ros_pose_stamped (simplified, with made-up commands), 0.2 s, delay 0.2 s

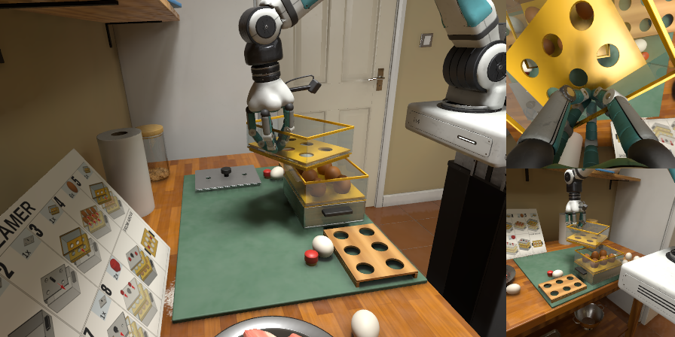R 591 54 221, -13 -6 -99, 88 45 -14, 14, tips 0 -11 146, 8 -1 147, 9 14 147, -8 15 147, -7 -1 149. Base. Camera 751 756 459, -14 -91 -38, -99 16 -4
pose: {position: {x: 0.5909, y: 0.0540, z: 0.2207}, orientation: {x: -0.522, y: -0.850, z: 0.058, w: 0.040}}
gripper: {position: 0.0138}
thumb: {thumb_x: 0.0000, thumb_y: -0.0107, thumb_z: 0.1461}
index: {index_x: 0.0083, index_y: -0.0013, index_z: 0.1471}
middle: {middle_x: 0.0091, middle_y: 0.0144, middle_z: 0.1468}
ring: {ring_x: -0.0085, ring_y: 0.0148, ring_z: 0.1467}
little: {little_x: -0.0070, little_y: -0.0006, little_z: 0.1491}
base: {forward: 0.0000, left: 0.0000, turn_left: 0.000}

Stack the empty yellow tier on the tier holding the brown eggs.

pose: {position: {x: 0.5518, y: 0.0173, z: 0.2125}, orientation: {x: -0.642, y: -0.762, z: 0.064, w: 0.057}}
gripper: {position: 0.0000}
thumb: {thumb_x: 0.0000, thumb_y: -0.0087, thumb_z: 0.1442}
index: {index_x: 0.0042, index_y: 0.0016, index_z: 0.1443}
middle: {middle_x: 0.0070, middle_y: 0.0092, middle_z: 0.1446}
ring: {ring_x: -0.0063, ring_y: 0.0094, ring_z: 0.1445}
little: {little_x: -0.0010, little_y: 0.0031, little_z: 0.1455}
base: {forward: -0.0002, left: -0.0002, turn_left: 0.000}
